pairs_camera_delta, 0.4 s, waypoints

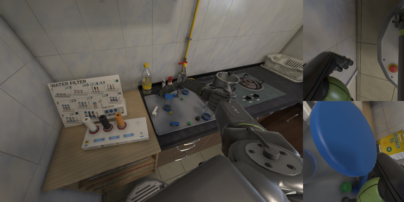R 123 -35 863, 7 51 86, -98 -14 17, 42, tips 15 18 125, 24 75 125, 6 75 125, -10 40 66, -21 39 60. L -236 806 546, 54 84 1, 69 -43 -58, 96, tips 15 12 123, 21 -106 124, 4 -106 125, -13 -107 122, -28 -104 102. Base. Head -25 45. Camera 1443, 0 -71 -71

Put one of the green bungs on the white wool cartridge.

R: position x=+0 y=+7 z=+8 rotation rx=+0.1 ry=+0.0 rz=+0.1 grip=-13 thumb thumb_x=+0 thumb_y=+6 thumb_z=-1 index index_x=+0 index_y=-4 index_z=+0 middle middle_x=+0 middle_y=-4 middle_z=-2 ring ring_x=-1 ring_y=+0 ring_z=-1 little little_x=+0 little_y=+1 little_z=-2 | L: position x=+0 y=+0 z=+0 | base forward=+0 left=+0 turn_left=+0.0 | head pan=+0.1 tilt=+0.0
